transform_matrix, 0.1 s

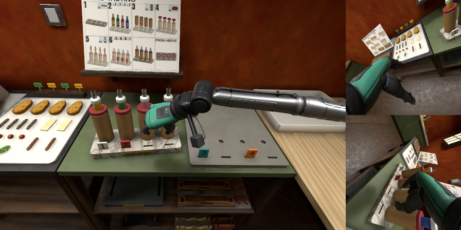R 513 -147 145, 42 -11 -90, 28 96 2, 32, tips 15 14 124, 15 79 126, 6 44 74, -10 40 64, -21 39 59. L 431 369 242, 0 0 -100, -100 0 0, 96, tips 15 12 123, 21 -106 124, 4 -106 125, -13 -107 122, -28 -104 102. Base. Head -22 33. Camera 125 -33 537, 72 -31 -62, -37 -93 4
right matrix: -0.863 0.282 0.420 0.513 0.261 0.959 -0.108 -0.147 -0.434 0.017 -0.901 0.145; gripper: 0.032; thumb: 0.015 0.014 0.124; index: 0.015 0.079 0.126; middle: 0.006 0.044 0.074; ring: -0.010 0.040 0.064; little: -0.021 0.039 0.059
left matrix: -0.001 -1.000 0.001 0.431 -1.000 0.001 -0.002 0.369 0.002 -0.001 -1.000 0.242; gripper: 0.096; thumb: 0.015 0.012 0.123; index: 0.021 -0.106 0.124; middle: 0.004 -0.106 0.125; ring: -0.013 -0.107 0.122; little: -0.028 -0.104 0.102
base: 0.000 0.000 0.000
head: -0.376 0.580

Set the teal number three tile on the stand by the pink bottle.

right matrix: -0.900 0.326 0.288 0.493 0.317 0.945 -0.081 -0.199 -0.299 0.018 -0.954 0.145; ring: -0.010 0.040 0.066
left matrix: -0.001 -1.000 0.000 0.431 -1.000 0.001 0.000 0.369 0.000 0.000 -1.000 0.242
head: -0.374 0.578
